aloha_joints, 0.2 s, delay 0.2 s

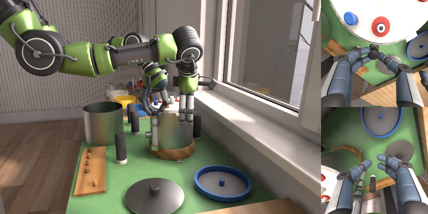R joints 3 28 70 37 -83 111, 664 -188 200, -1 0 -100, -41 -91 0, 12, tips 0 -15 145, 12 14 146, -12 14 146. L joints -30 22 79 9 -63 164, 580 -79 195, -1 3 -100, 72 -69 -3, 14, tips 0 15 145, 12 -18 145, -12 -15 146. Torso joints 706. Base. Camera 450 -850 452, 18 94 -29, 98 -19 -1
[-0.519, 0.376, 1.387, 0.160, -1.108, 2.863, 0.11, 0.000, 0.015, 0.145, 0.012, -0.018, 0.145, -0.012, -0.015, 0.146, 0.056, 0.488, 1.226, 0.649, -1.455, 1.945, 0.09, 0.000, -0.015, 0.145, 0.012, 0.014, 0.146, -0.012, 0.014, 0.146, 0.706, 0.000, 0.000, 0.000]

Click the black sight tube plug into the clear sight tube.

[-0.518, 0.376, 1.375, 0.162, -1.095, 2.860, 0.00, 0.000, 0.010, 0.143, 0.012, -0.013, 0.144, -0.012, -0.010, 0.145, 0.056, 0.488, 1.226, 0.649, -1.455, 1.945, 0.10, 0.000, -0.015, 0.145, 0.012, 0.014, 0.146, -0.012, 0.014, 0.146, 0.706, 0.000, 0.000, 0.000]
